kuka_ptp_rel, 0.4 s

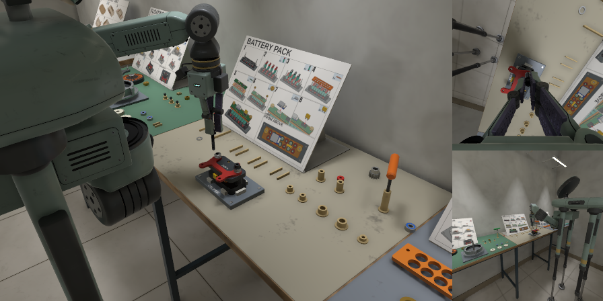R joints -97 111 60 128 55 98 -152, 509 132 158, 0 0 -100, 92 39 0, 9. Torso joints 588. Base. Camera 86 -554 572, 48 71 -52, 81 -58 -5

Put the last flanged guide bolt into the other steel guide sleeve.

PTP_REL {A1 0.04, A2 0.00, A3 0.34, A4 0.11, A5 0.15, A6 -0.28, A7 -0.20}
GRIP(0.0)
